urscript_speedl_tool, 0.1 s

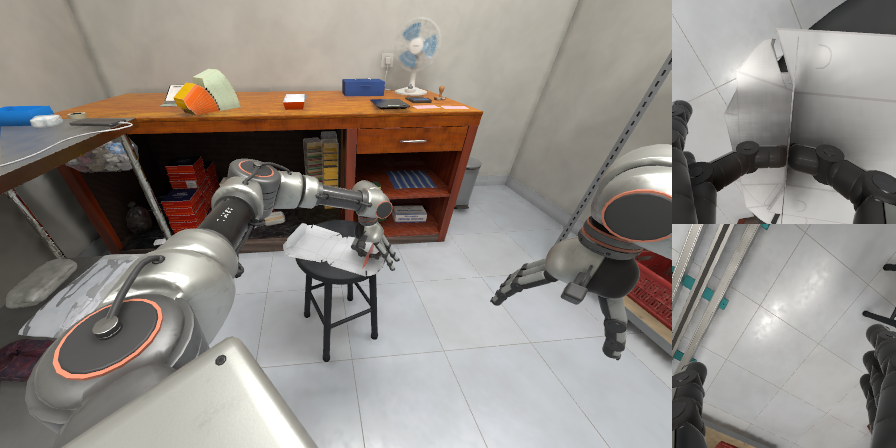R 347 360 263, 0 100 0, -69 0 72, 126, tips 0 -75 145, 23 74 147, 0 74 147, -23 74 147. L 116 594 664, 11 99 -5, -91 12 40, 0, tips 0 11 128, 23 -80 145, 0 -4 128, -23 -84 143. Base. Camera 1091, 0 56 83, 100 0 0

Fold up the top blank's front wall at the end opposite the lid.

speedl(in_tool([0.000, 0.000, 0.000, 0.00, 0.00, 0.00]), a=5) # right
rq_move(0) # right
set_thumb([0.000, 0.000, 0.000]) # right
set_index([0.000, 0.000, 0.000]) # right
set_middle([0.000, 0.000, 0.000]) # right
set_ring([0.000, 0.000, 0.000]) # right
speedl(in_tool([-0.012, 0.011, -0.005, 0.00, 0.00, 0.00]), a=5) # left
rq_move(255) # left
set_thumb([0.000, 0.000, 0.000]) # left
set_index([0.000, 0.000, 0.000]) # left
set_middle([0.000, 0.000, 0.000]) # left
set_ring([0.000, 0.000, 0.000]) # left
set_base([0.000, 0.000, 0.00])
